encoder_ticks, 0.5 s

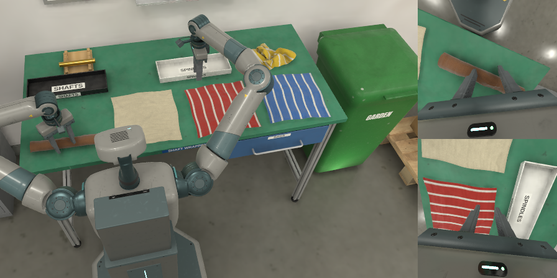R joints 141 44 -126 87 -56 95 -57, 588 -357 990, 0 0 -100, 100 1 0, 43. L joints 126 55 -93 136 -57 93 -67, 373 241 899, 2 -1 -100, -52 85 -2, 60. Torso joints 444. Base. Camera -653 -50 2195, 58 -18 -80, -23 -97 5
3653,2546,612,3040,1409,3129,1400,43,3485,2674,992,3599,1396,3104,1289,60,444,0,0,2048

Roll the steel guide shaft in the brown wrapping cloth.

3653,2546,612,3039,1409,3129,1399,43,3483,2672,991,3607,1402,3103,1296,60,444,0,0,2048
